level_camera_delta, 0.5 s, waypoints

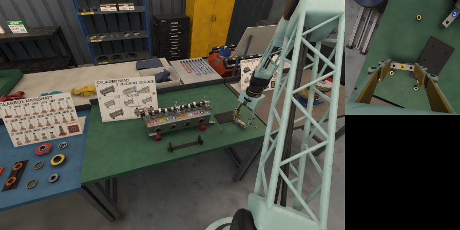R 492 781 772, 0 100 1, -57 0 82, 80. Base. Head -16 43. Camera 1621, 0 68 73, 100 0 0

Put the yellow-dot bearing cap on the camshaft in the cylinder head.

R452400499499507500489 B500500500
